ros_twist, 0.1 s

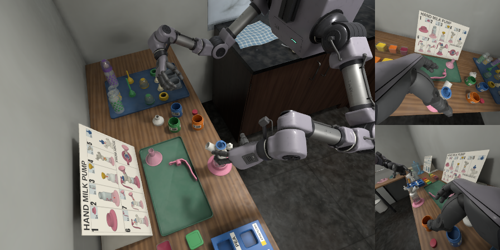R 575 -61 1044, -50 60 -63, 74 67 5, 56, tips 15 11 124, 24 82 125, 5 82 125, -14 82 121, -36 83 109. L 517 356 1071, -2 -76 -65, -95 -19 25, 96, tips 15 12 123, 26 -105 125, 5 -106 125, -11 -40 66, -27 -38 59. Base. Camera 749 708 1733, -15 -59 -79, -94 34 -7

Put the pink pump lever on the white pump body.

right_twist: {linear: {x: 0.000, y: 0.000, z: 0.000}, angular: {x: 0.00, y: 0.00, z: 0.00}}
right_gripper: {position: 0.056}
right_thumb: {thumb_x: 0.000, thumb_y: 0.000, thumb_z: 0.000}
right_index: {index_x: 0.000, index_y: 0.000, index_z: 0.000}
right_middle: {middle_x: 0.000, middle_y: 0.000, middle_z: 0.000}
right_ring: {ring_x: 0.000, ring_y: 0.000, ring_z: 0.000}
right_little: {little_x: 0.000, little_y: 0.000, little_z: 0.000}
left_twist: {linear: {x: 0.068, y: -0.003, z: -0.045}, angular: {x: 0.38, y: -0.28, z: 0.17}}
left_gripper: {position: 0.096}
left_thumb: {thumb_x: -0.001, thumb_y: -0.074, thumb_z: 0.008}
left_index: {index_x: -0.005, index_y: 0.032, index_z: 0.010}
left_middle: {middle_x: 0.000, middle_y: 0.044, middle_z: 0.001}
left_ring: {ring_x: 0.000, ring_y: 0.000, ring_z: 0.000}
left_little: {little_x: 0.000, little_y: 0.000, little_z: 0.000}
cmd_vel: {linear: {x: 0.000, y: 0.000}, angular: {z: 0.00}}
